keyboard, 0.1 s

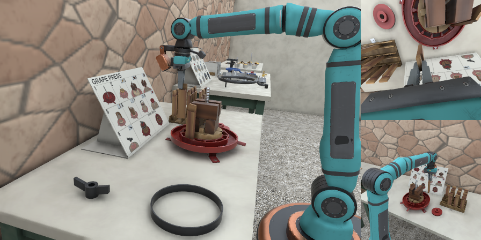R 13 200 1120, 0 100 0, -23 0 -97, 8. Base. Camera 418, 2 30 95, 100 -5 0

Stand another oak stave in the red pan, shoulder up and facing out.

> a3 s20 e10 x8
